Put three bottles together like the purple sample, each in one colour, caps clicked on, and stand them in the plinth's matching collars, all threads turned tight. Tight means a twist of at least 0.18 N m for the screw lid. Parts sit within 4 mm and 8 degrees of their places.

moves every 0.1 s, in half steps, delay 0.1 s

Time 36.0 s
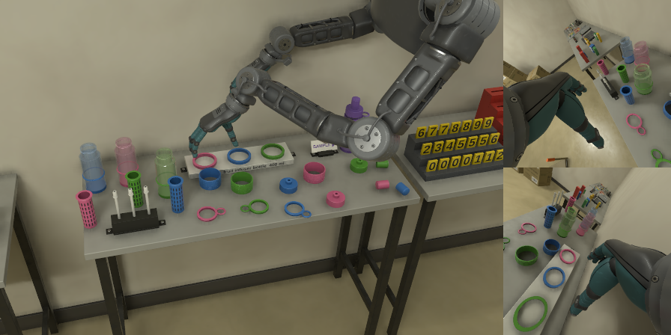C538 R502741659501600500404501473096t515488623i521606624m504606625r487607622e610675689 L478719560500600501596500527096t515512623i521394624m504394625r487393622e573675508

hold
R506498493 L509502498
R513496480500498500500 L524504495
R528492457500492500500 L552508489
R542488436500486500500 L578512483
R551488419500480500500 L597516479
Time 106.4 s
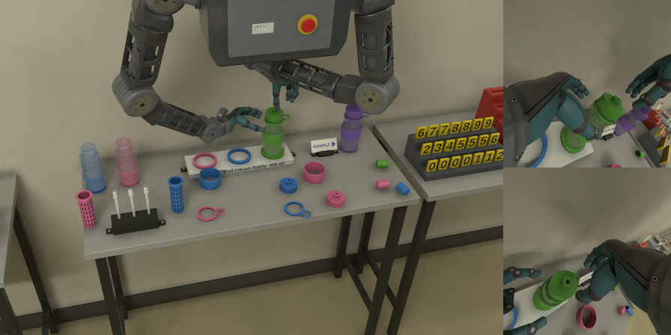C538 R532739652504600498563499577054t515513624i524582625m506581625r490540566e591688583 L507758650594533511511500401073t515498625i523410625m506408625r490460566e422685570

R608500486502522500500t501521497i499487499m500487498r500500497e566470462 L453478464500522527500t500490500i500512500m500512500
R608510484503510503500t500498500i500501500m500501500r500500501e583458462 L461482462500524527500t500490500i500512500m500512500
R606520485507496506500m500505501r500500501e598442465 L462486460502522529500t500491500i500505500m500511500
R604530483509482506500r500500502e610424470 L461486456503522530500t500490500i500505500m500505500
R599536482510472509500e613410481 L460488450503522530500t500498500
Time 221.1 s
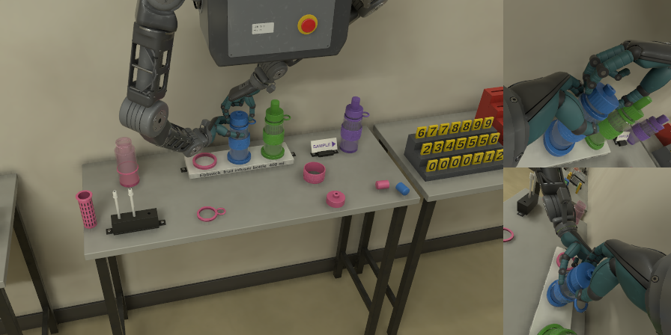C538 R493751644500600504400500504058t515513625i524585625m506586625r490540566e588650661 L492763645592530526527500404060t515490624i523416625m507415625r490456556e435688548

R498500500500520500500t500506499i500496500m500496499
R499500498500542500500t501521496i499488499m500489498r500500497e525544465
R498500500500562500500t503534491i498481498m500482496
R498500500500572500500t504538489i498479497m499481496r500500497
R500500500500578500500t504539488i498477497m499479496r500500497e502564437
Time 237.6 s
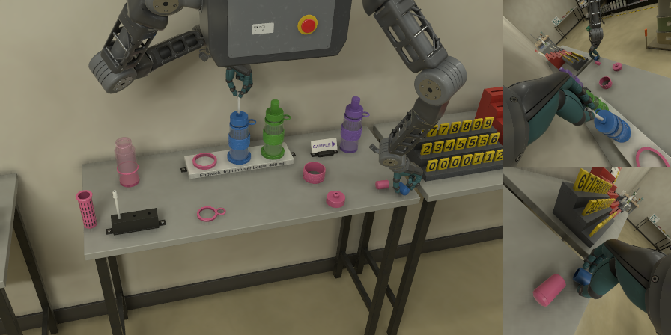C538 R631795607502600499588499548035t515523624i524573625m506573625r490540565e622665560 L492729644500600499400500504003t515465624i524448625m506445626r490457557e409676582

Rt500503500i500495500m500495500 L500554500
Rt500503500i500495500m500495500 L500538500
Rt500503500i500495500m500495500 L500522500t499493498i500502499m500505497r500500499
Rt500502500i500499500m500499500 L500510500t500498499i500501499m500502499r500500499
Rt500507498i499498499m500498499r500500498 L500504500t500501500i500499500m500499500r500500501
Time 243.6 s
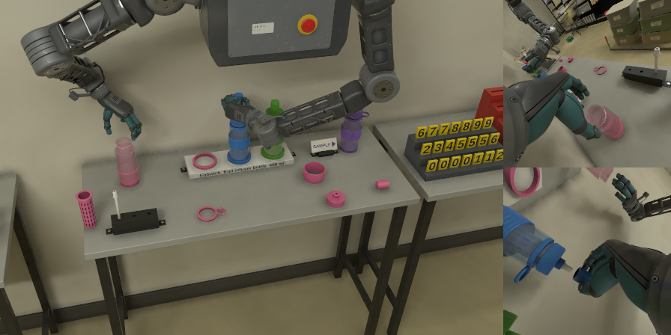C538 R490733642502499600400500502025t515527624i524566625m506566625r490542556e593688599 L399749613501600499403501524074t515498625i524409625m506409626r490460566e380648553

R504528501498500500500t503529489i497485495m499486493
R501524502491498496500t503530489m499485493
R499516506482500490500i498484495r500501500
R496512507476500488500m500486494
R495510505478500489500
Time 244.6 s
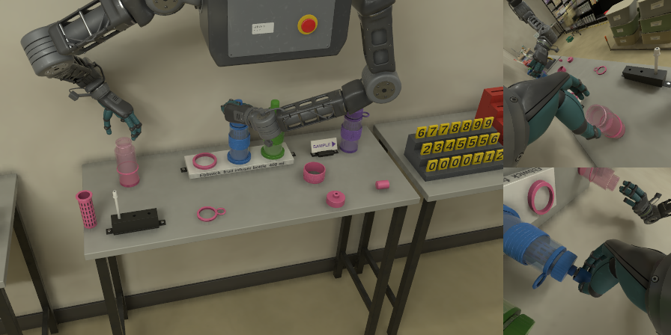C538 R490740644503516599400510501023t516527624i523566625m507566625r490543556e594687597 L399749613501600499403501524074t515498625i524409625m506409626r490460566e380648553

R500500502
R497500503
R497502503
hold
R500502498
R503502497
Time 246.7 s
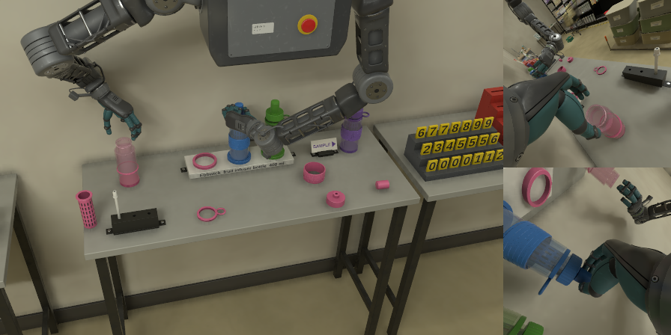C538 R491743643502500600400498502023t515528624i524565625m507566625r490543556e588689599 L399749613501600499403501524074t515498625i524409625m506409626r490460566e380648553

R500516500500500510500t507547474i496474489m499476488
R500518500501500515500
R502520500501500515500i496475490m502475488
R502520499499500512500t513548474r500500499
R504516499497500503500
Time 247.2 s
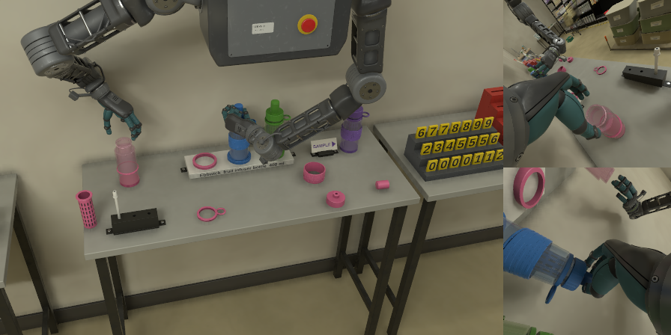C538 R490745643501498600401486501022t507528623i526562625m502567625r490543556e584689600 L399749613501600499403501524074t515498625i524409625m506409626r490460566e380648553

R504508499497500493500t514548475i493479491
R506502499497500485500
R504494499496500481500
R502488500498500483500i499475489m503476488
R500488500501500488500
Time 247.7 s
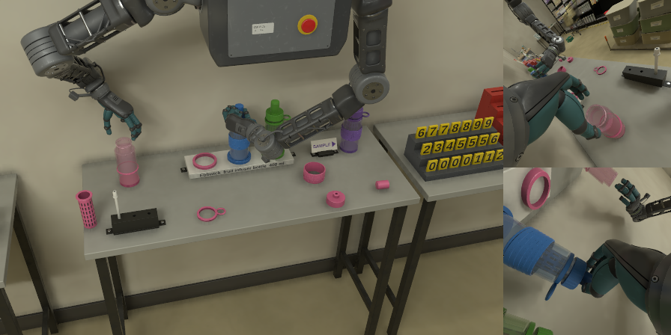C538 R491744643501500600400495501022t510527624i524564625m501565625r490543555e587689599 L399749613501600499403501524074t515498625i524409625m506409626r490460566e380648553

hold
Rt504549473i489479491m506479490
R504502501
hold
Rt505547474i496474489m496478489
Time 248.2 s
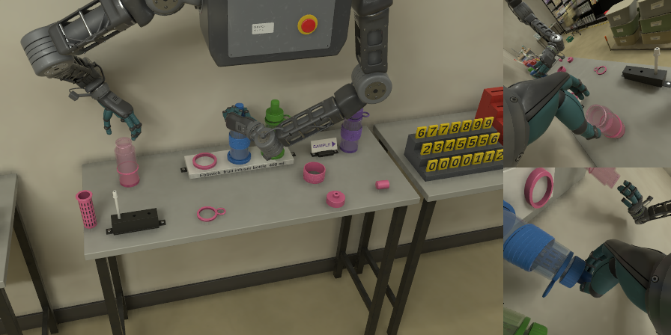C538 R491744643502500600400497502022t512528624i523565625m510565625r490543555e588689599 L399749613501600499403501524074t515498625i524409625m506409626r490460566e380648553

hold
Rt503540482i497479492m496480491 Lt500497500i500505500m500504500
R500502500t501516496i498492498m500492498 L500510500t500496500
R500504500t501499500i499501500m502500500 L502522500i500505500m500505500
Rt501497500i499503500m502503500 L502536500t500496500
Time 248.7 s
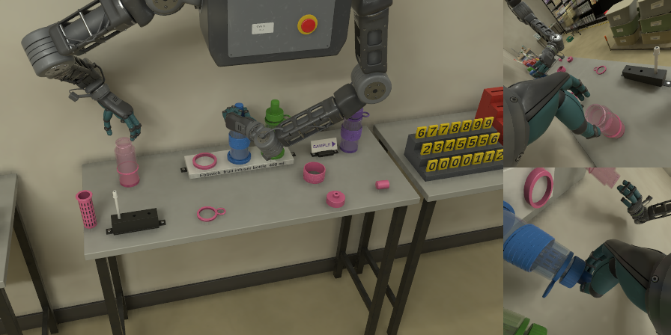C538 R491744643502499600400497501024t512527624i524565626m509565626r490543555e587689599 L399751613501600499403501524067t515495625i524414625m506413626r490460566e380648553

Rt500496499i499505499m502505499 L500544500t500496500m500502500
R500502500t501490499i499512499m500511499r500498504 L500540500t500499500i500502500m500502499
Rt501492500i500508500m499508500r500499505 L500528500t500493500i499506500m500505499r500500498
Rt502496500m497504500r500499505 L500516500500502502500t500496500i500505500m500505500r500501500
Rr500499506 Li500505500m500505500r500500501
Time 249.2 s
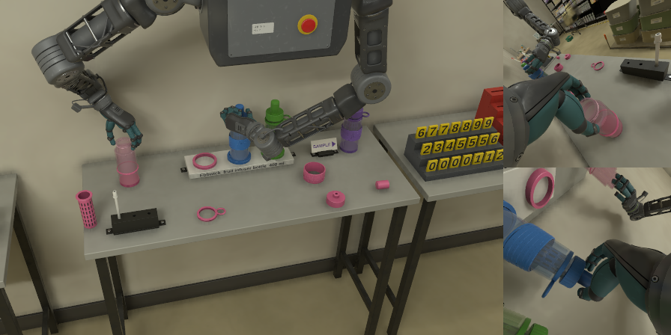C538 R491744643502499600400498502045t514517624i523576625m509576625r490542560e587689599 L399760613500600499403501524054t515488625i523420625m506419625r490460565e384655557

Rt501502500i500499500m497499500 L500500500t500496499i500505500m500505500r500500501
R500498498t501501501r500499504 Lt500496500i500505500m500505500
R500490490m499500500 Lt500496500i500505500m500505500
R501480480498500500500t500495500i500505500m500506500 Lt500499500i500501500m500501500
R501472469492504500500t500483500i500517500m500518500 Lt500491499i500503500m500503499r500500499
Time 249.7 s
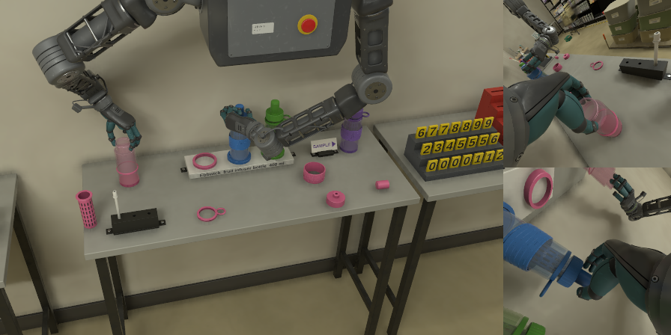C538 R491743641502499600400498502043t515518624i523575625m506575625r490540566e588689599 L399760613500600499403500525046t515486625i524425625m506424625r490460566e384655557

R503470462485508501500t500474500i500523501m500526500 Lt501482497i499507499m500506498r500500497
R506476464477512501500e517496471 Lt501477496i499510498m500509497
R508484473470516503500i500510499 Lt502479496r500500497
R507490479468518505500 Lt502478496i499512498m500512498r500500497
R507494479468518505500 L500498500
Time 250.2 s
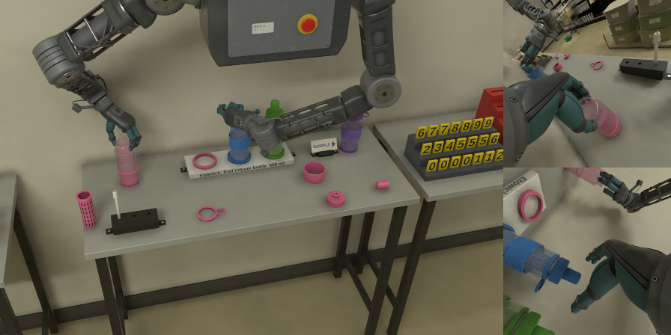C538 R493737633512520597401498513095t515491624i523600626m506602625r490540566e593688592 L399760613500600499403500525043t515483624i524425625m506424625r490460562e384655557

R508494481470516505500 L500484500r500500497
R510496484470516507500 L503468503m500511497
R512498484469518509500 L524454510500496500500r500499497
R515500487469518509500 L555444519500492498500
R519502490469518509500 L580448527500490498500
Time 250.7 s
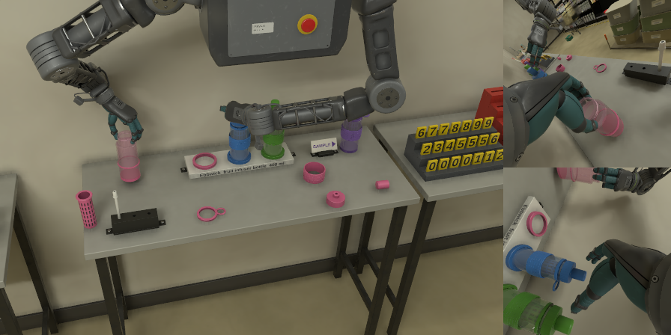C538 R497738627526551582405498531096t515491624i523602625m506603625r490540566e595686581 L405751615500600499402501522043t515484624i524426625m507425626r490459558e381650554

R523504491471518512500 L591460533500490500500r500499498
R527508492473518512500 L598470537500490500500
R530510495472518514500 L601476535500490498500
R534512495472518514500 L601482534500490498500
R538516496472518514500 L603486536500490498500
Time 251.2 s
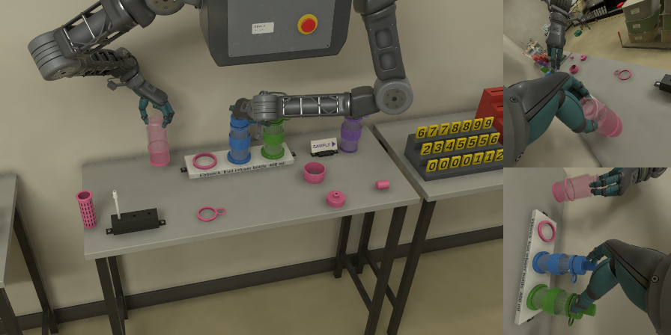C538 R503741625530572562411498546096t515491624i523602625m506603625r490540566e599685578 L428743624500600499401501514043t515484624i524426625m507425626r490458556e382652556

R541518499474518516500 L603494536500492500500
R545520500474518516500 L603502536502492500500
R549522501476520517500 L599512535502492499500
R551524501475520519500e545478508 L587518530500492498500
R553528502477518521500 L561524522
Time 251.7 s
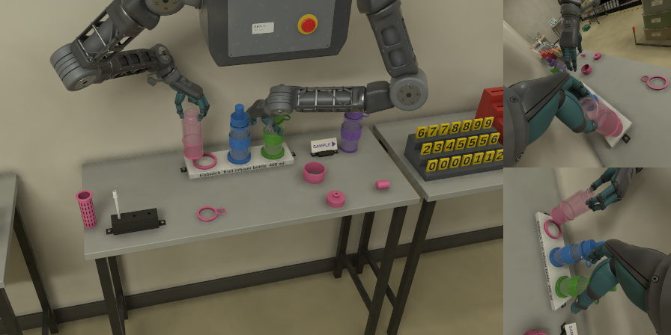C538 R515747624526589537421498561096t515491624i523602625m506603625r490540566e608680576 L456744634501600500400501506043t515484624i524426625m507425626r490458556e391664564

R556528505477518521500 L532526512500498500500
R557530503477520521500 L510518502
R558530505479520522500
R556530505481520522500
R554530504482522523500
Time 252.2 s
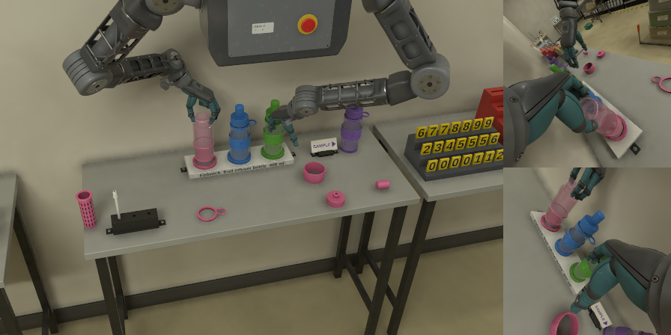C538 R530755624511599512434498575096t515491624i523602625m506603625r490540566e621672579 L462748636501600499400501504043t515484624i524426625m507425626r490458556e396669568

R552528504482522523500 Lt503477496r500499500
R549528503482520523500
R546526504484522525500e523476497
R542526504486524525500e517480488 L500500500
R540524503488524524500
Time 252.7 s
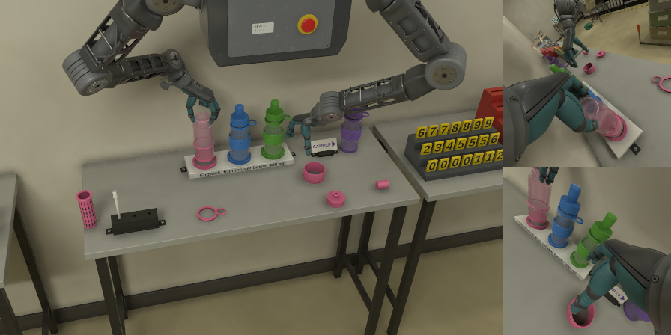C538 R543763624489599496451499587096t515491624i523602625m506603625r490540566e630664578 L462748636501600499400501504043t516484625i524425625m507425626r490457556e396669568

R536524502490522524500
R533522501490524526500
R528522502490526524500
R524520501492526525500
R522518501494526525500
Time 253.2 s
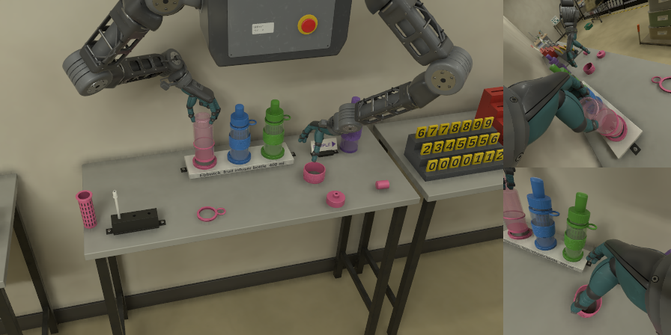C538 R551769625465593491473499596096t515491624i523602625m506603625r490540566e628662568 L462748636501600499400501504043t516484625i524425625m507425626r490457556e396669568

R521518499497526524500
R518520500497526524500
R516520500499526524500
R518522502500526525500
R517526498500526525500 Lt501477495
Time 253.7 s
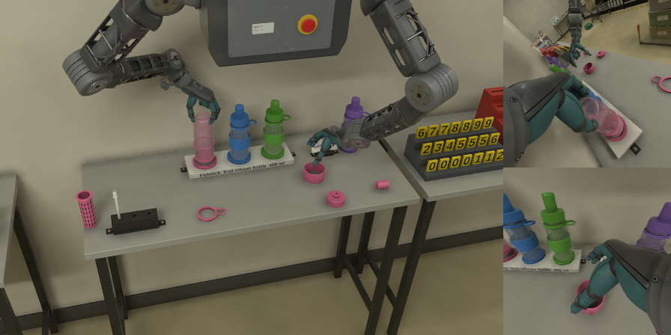C538 R555774625442582499497499600096t515491624i523602625m506603625r490540566e615666553 L462748636501600499400501504043t516484625i524425625m507425626r490457556e396669568

R515526499501524523500
R510526500500518516500
R506526499500512508500
R502516500501506504500e473514500
hold
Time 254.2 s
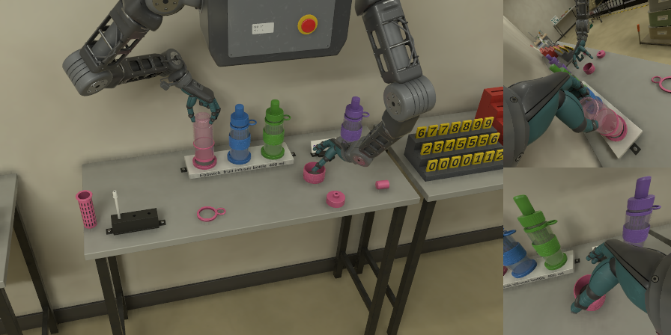C538 R557781625431572510514500599096t515491624i523602625m506603625r490540566e601672550 L462748636501600499400501504043t516484625i524425625m507425626r490457556e396669568

hold
hold
L499506504
L499514506
L501516504
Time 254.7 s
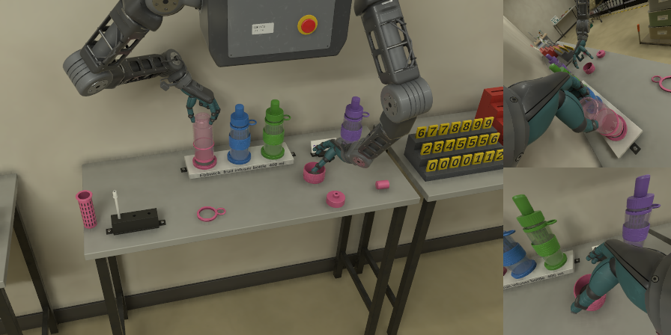C538 R557781625431571510514500599096t515491624i523602625m506603625r490540566e600673550 L462749636501600499400501504043t516484625i524425625m507425626r490457556e397669568

L502512500
L500510500
L500510500
L500512500
L500510500
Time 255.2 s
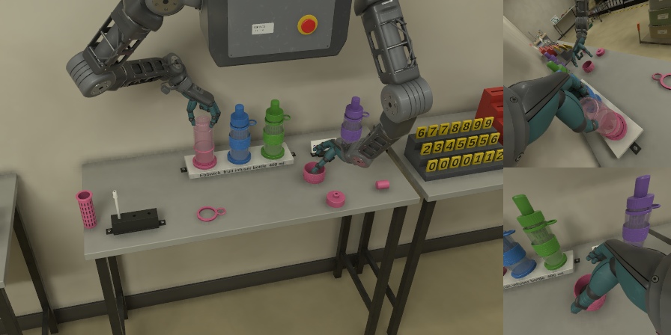C538 R557781625431571510514500599096t515491624i523602625m506603625r490540566e600673550 L462753637501600499400501504043t516484625i524425625m507425626r490457556e398671569

hold
L500500500
Lt500477495
hold
R500502500t500501500m500499500 L500500500
R500512500 L500504500t501479496i498511498m500510497
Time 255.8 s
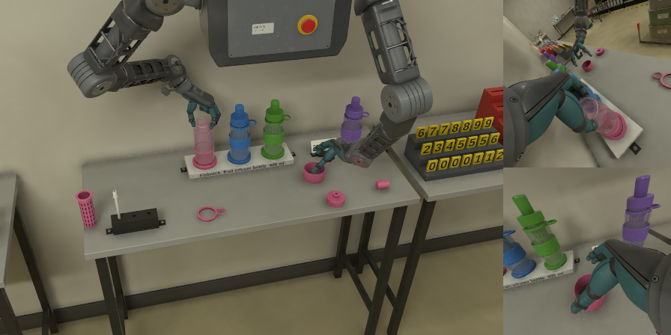C538 R557781625431571510514500599096t515491624i523602625m506603625r490540566e600673550 L462754637501600499400501504043t515484625i524425625m507425626r490457556e399671569

R500526500t500502500i500498500 L500508500t501485498i499508499m500508498
R500540502t500507502i500496501m500497501 Lt500495499i500503499m500503499
R500548500t500502500i500499500m500499500 Lt500501500i500499500m500499500
R500542500i500499500m500498500 Lt500503500i500497500m500497500
R500530500t500502499i500497499m500496499 L498500500t500504500i500495500m500495500
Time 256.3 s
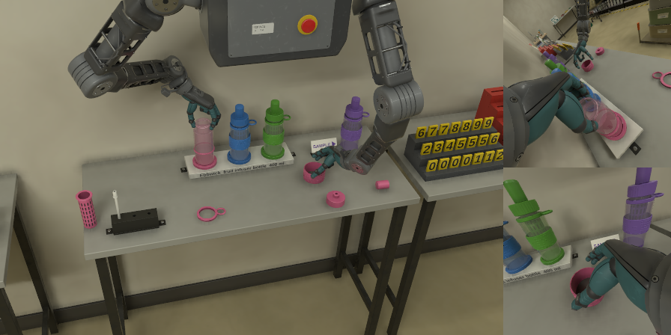C538 R557789625430571510514500599089t515496625i523599626m506600626r490540566e595678555 L462755637501600499400501504046t515485624i525425625m507424626r490457556e399672569

R500516500t500504500i500496500m500495500 L500486500t500512500i500486500m500486500r500502504
Rt500505500i500496500m500495500 L501468496t500504500i499494500m500494500r500501505
Rt500505500i500495500m500495500 L501454478500506500500t500512500i499486500m500486500r500501505
Rt500505500i500495500m500495500 L503454451498512500500t500510500i500489500m500489500r500501506
Rt500505500i500495500m500495500 L507478424498520501500
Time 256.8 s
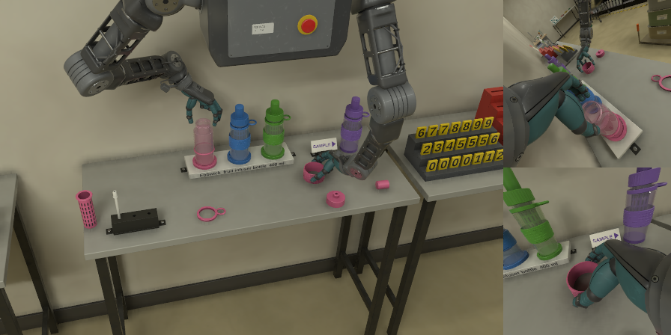C538 R557793625431571510514500599078t515501624i523593625m506594625r490540566e593680558 L462749635501600500400501506068t515495625i524412626m507412626r490458561e396669568

Rt500505500i500495500m500495500 L512508404498526501500r500501504
Rt499500500i500495500m500495500 L515534399498528500500i500499500
Rt500503500i500499500m500499500 L514550405498526500500
Rt500511500i500497500m500497500r500500498 L514560411498524500500
Rt501519500i500495501m500494500r500500497 L513568415498524500500
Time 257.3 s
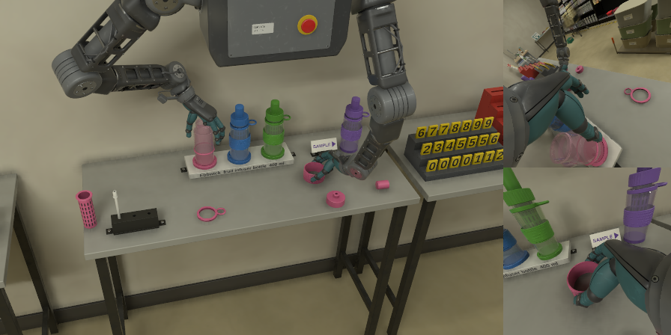C538 R557793625431571510514500599071t515502624i523588625m506589625r490540566e593680558 L465752611500600498404500528086t515504625i524402626m507403626r490460566e393666559

Rt501519499i500492500m500492499 L513570417500526500500
R500496500t501519499i499490500m500490499r500500497 L511572418500526500500
R500484500t501518499m500489499r500500497 L507572417500524500500
R498468500 L506572419502524500500
R487446501500494502500r500500497 L504574427502522499500
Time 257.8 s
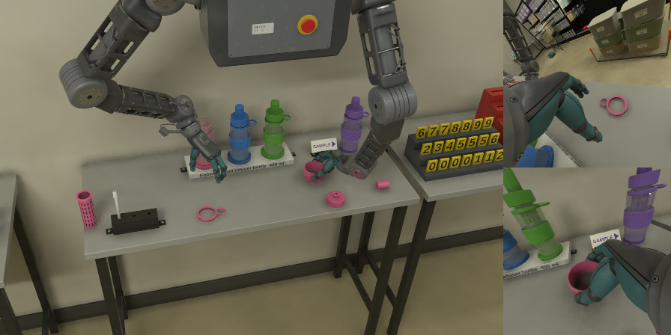C538 R557791625431571510514500599068t515506624i523588625m506589625r490540561e594679557 L468771588499600498413501550086t515504625i524402626m507403626r490460566e398671554

R474426504501486504500 L503572441500520498500
R459416507501480506500r500501497 L502556464500512500500
R450414505501476506500 L502536484502506500500
R441414505500474508500 L499516496
R441416507500472508500r500501499 L500504500
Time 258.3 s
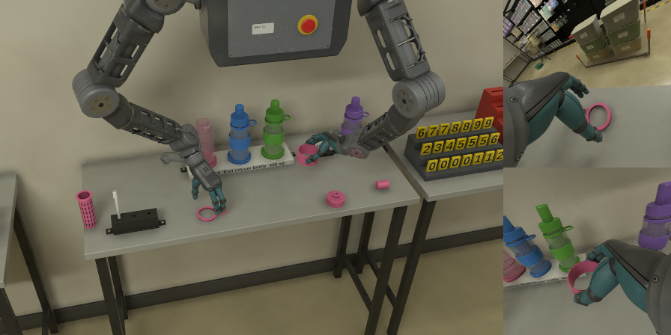C538 R549772626428569501501500600068t515506624i523588625m506589625r490541557e609670552 L469787574500600499421501562086t515504625i524402626m507403626r490460566e405676553

R439418506500472508500
R437418506500474508500 L500500500
R436420504498476508500
R433422505499480504500
R429424506500484500500
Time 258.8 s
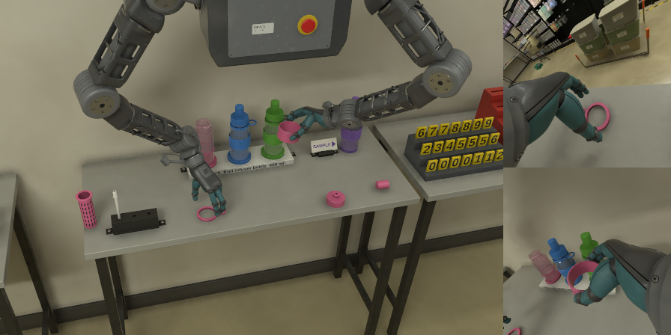C538 R532749626425564482477500597068t515506624i523588625m506589625r490542556e629662568 L469788574500600499422500562086t515504625i524402626m507403626r490460566e405676553

R423428503500490498500
R420436502502500492500e502510572
R414446501505510487500e479528548
R411460502506520483500e450552511
R409474502504528482500e422572474
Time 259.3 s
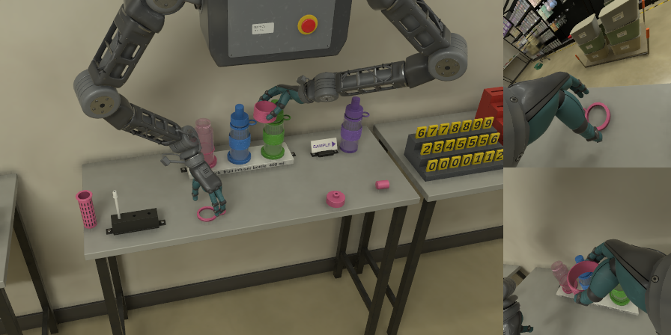C538 R511731627430569481473499596068t515506624i523588625m506589625r490542556e632664588 L469788574500600499422500562086t515504625i524402626m507403626r490460566e405676553

R408486506501532488500
R407494511501534494500
R409506514500534498500
R410514516500536502500e371544446
R412520519501536504500e372530458
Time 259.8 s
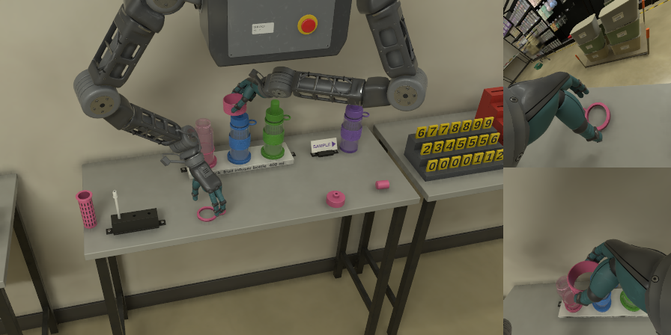C538 R484728630434575504505499600068t515506624i523588625m506589625r490542556e597684573 L469788574500600499422500562086t515504625i524402626m507403626r490460566e405676553

R414526519501534504500e374520467
R422538517501532506500e384512479
R433548515503528507500e400506497
R457544509501516502500e440506519
R481532504500506500500e480508532
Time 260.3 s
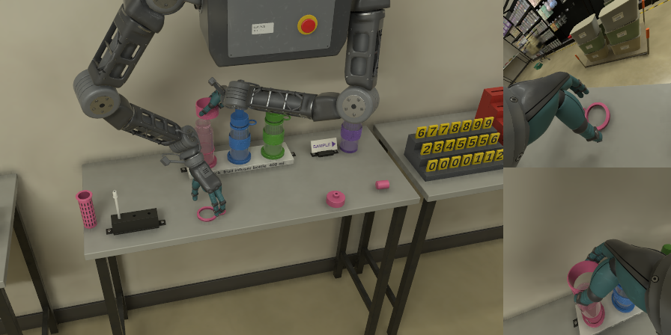C538 R464736635434571524532499595068t515506624i523588625m506589625r490542556e572687568 L469788574500600499422500562086t515504625i524402626m507403626r490460566e405676553

R500520502500502500500e499506524
Re502502509
hold
hold
R500512500
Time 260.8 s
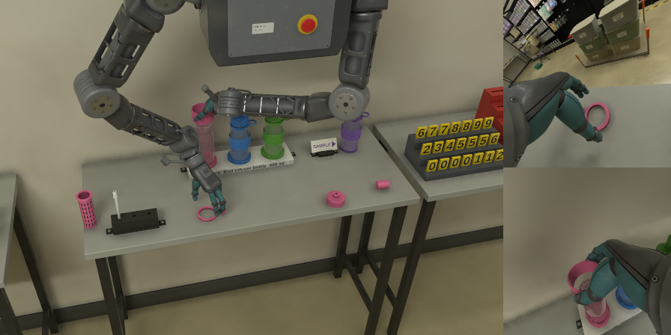C538 R461741636434571526535498594068t515506624i523588625m506589625r490542556e569688573 L469788574500600499422500562086t515504625i524402626m507403626r490460566e405676553

R500524500499500498500
R500528502
R498528501500500498500
R500528500500500498500
R498528500e497504522
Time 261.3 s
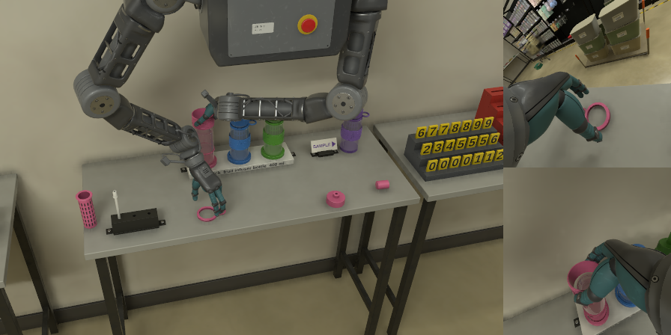C538 R461747636435572526535498594068t515506624i523588625m506589625r490542556e567689574 L469788574500600499422500562086t515504625i524402626m507403626r490460566e405676553

R500522500e502506529
R500514502e503504523
R500512498e499502512
R500512500
R500510500
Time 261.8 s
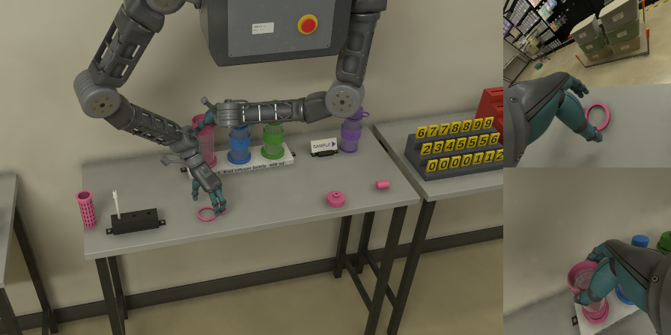C538 R461752636436572525535498594068t515506624i523588625m506589625r490542556e567690579 L469788574500600499422500562086t515504625i524402626m507403626r490460566e405676553

R500508500
R500506500
hold
hold
hold
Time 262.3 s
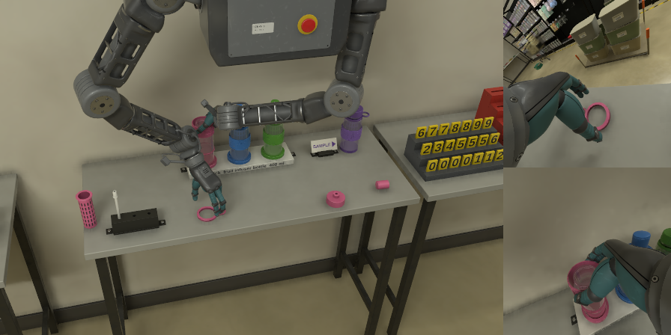C538 R461754636436572525535498594068t515506624i523588625m506589625r490542556e566690580 L469788574500600499422500562086t515504625i524402626m507403626r490460566e405676553

L486496499t500490500i500510500m499510500
L470488497t500497500i499501500m499501499
L444476493500502500500t500498500i500502500m500502500
R500502500 L428464490500506500500t500498500i500503500m500504500
R500512500 L414456490500508500500i500503500m500505500
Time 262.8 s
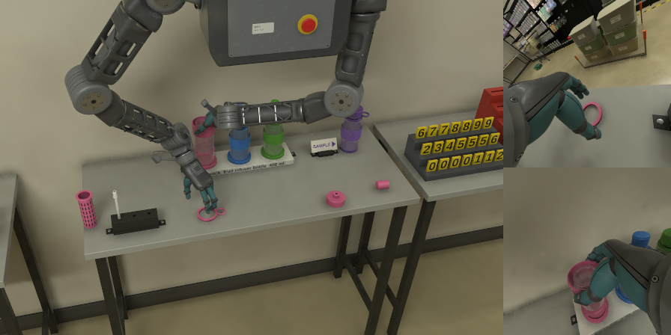C538 R461754636436572525535498594068t515506624i523588625m506589625r490542556e566690580 L461784573500600500422500563078t515499625i524406626m506406625r490460566e400672551

R500526500 L414450492500512498500i500503500m500505500
R498544500e488504532 L413446494500514498500t500498500i500503500
R498556500e484504552 L415444493500518500500t500498500
R501554502e480502551 L415444495500522500500t500499500i500499500m500502500
R500544500e481498539 L414446492500524500500t500493500i500502500m500505499r500500498
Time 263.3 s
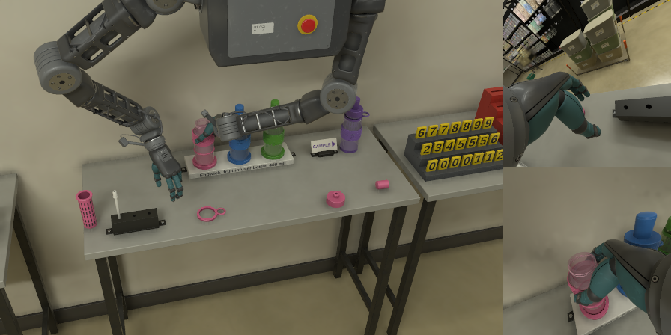C538 R461764636436572526535498594068t515506624i523588625m506589625r490542556e564690586 L437770571501600500432500573068t515495625i524412626m506413626r490460566e386656548

R500532500e484498527 L412446490500526502500t500500499i500499500m500501500r500500499
R500520500t501514500i500493500m500492499r500501500e488498518 L414446490498530501500t500493500i500504500m500503500r500500499
R500510498t500505500i500498500m500497500e493500513 L412450488498532501500t500502499i500501499m500497500r500500501
R500504500499500498500t500499500i500501500m500501500r500499500e497500512 L411456486500532502500t500502500
Rt500497500i500503500m500503500r500499500e501500513 L408464483500530502500i500499500
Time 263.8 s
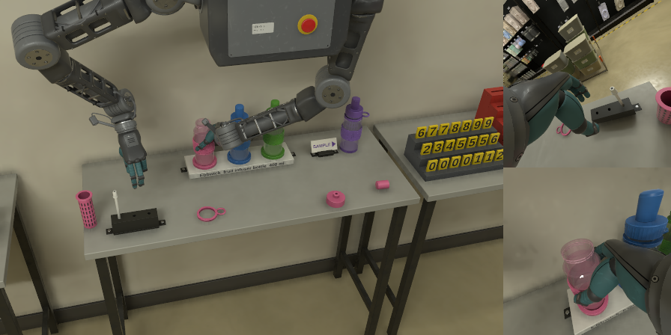C538 R461771636436573525535498594070t515504624i524589625m506590625r490543556e559690594 L411754567500600500457500590063t515492624i524414625m506414625r490460566e375636546

R502498500t500496500i500505500m500505500 L406476482498528501500
R507486497t500490500i500509500m500509500r500499504 L402496479498520500500
R512470494t500493500i500507500m500506500r500499505 L405514476500512500500
R516454493r500499505 L415532476500506500500
R520444492t500501500i500499500r500499507 L429542478500504500500
